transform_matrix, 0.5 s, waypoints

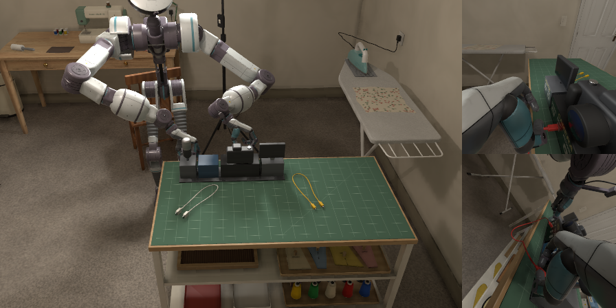R 667 132 36, 46 1 -89, 12 99 7, 0, tips 25 44 133, 28 71 135, 9 55 79. L 667 420 74, 54 2 -84, 4 -100 0, 9, tips 24 -37 133, 26 -79 135, 9 -54 93. Base. Camera 2433 131 1319, -81 10 -58, 13 99 -1
right matrix: -0.882 0.119 0.456 0.667 0.136 0.991 0.005 0.132 -0.451 0.066 -0.890 0.036; gripper: 0.000; thumb: 0.025 0.044 0.133; index: 0.028 0.071 0.135; middle: 0.009 0.055 0.079
left matrix: 0.841 0.036 0.540 0.667 0.029 -0.999 0.023 0.420 0.541 -0.004 -0.841 0.074; gripper: 0.009; thumb: 0.024 -0.037 0.133; index: 0.026 -0.079 0.135; middle: 0.009 -0.054 0.093
base: 0.000 0.000 0.000

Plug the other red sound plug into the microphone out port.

right matrix: -0.882 0.119 0.456 0.681 0.137 0.991 0.005 0.130 -0.451 0.066 -0.890 0.036; thumb: 0.028 0.069 0.119; index: 0.032 0.048 0.121
left matrix: 0.841 0.032 0.540 0.667 0.026 -0.999 0.018 0.420 0.541 -0.001 -0.841 0.074; gripper: 0.011; middle: 0.009 -0.054 0.092
